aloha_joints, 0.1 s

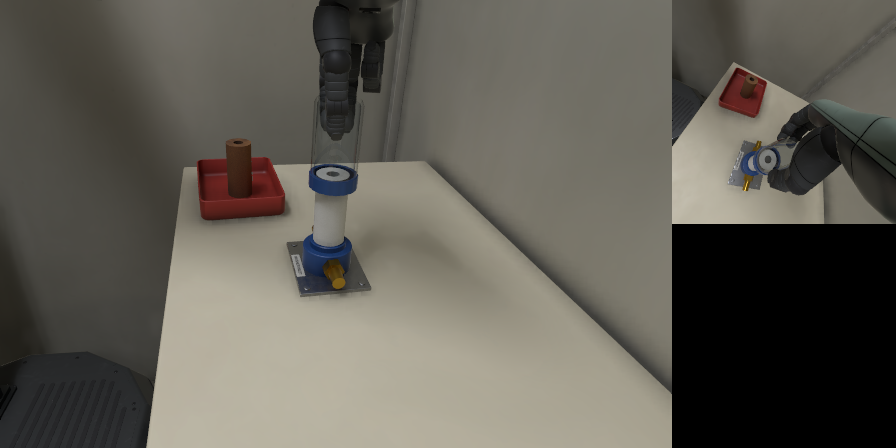R joints 28 30 74 27 -108 -99, 591 -188 200, -2 -18 -98, 19 96 -18, 50, tips 19 22 148, 31 90 150, 8 91 150, -13 51 67. Torso joints 825. Camera 501 -678 346, 17 85 -49, 99 -16 7
[0.482, 0.522, 1.284, 0.470, -1.892, -1.729, 0.43, 0.019, 0.022, 0.148, 0.031, 0.090, 0.150, 0.008, 0.091, 0.150, -0.013, 0.051, 0.067, 0.825]

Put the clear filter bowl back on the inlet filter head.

[0.462, 0.564, 1.153, 0.429, -1.912, -1.991, 0.30, 0.021, 0.047, 0.143, 0.030, 0.076, 0.148, 0.008, 0.078, 0.147, -0.013, 0.051, 0.067, 0.825]
